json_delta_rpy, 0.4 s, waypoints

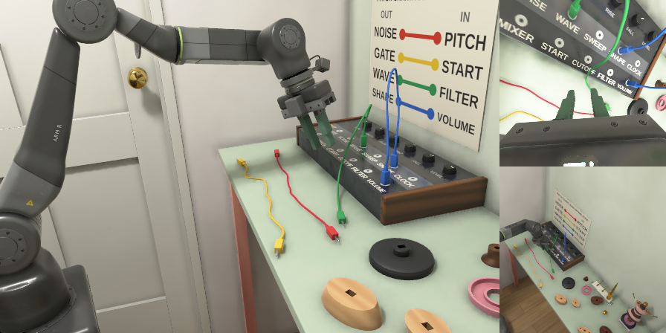R 684 -143 108, 23 -27 -93, 29 -90 33, 28. Base. Camera 199 -816 401, 39 84 -38, 89 -45 -8

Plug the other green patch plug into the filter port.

{"arm": {"position": {"x": -25.2, "y": -63.3, "z": -18.4}, "rotation": {"roll": -3.6, "pitch": 21.7, "yaw": 14.7}}, "base": {"forward": 0.1, "left": 0.2, "turn_left": 0.0}}
